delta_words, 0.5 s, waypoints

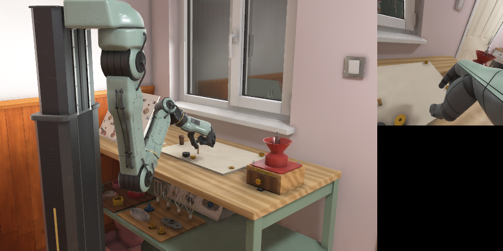R 69 469 1617, 18 91 38, 98 -15 -11, 30, tips 20 22 148, 20 90 150, 8 52 90, -13 48 79. Base. Camera 573, 0 23 97, 100 0 0

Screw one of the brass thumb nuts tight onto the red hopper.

R left 44 down 39 away 72 tipnear 9 ccw 20 tipleft 8 open 1t500501500i500499500m500500500r500500500 B500500500
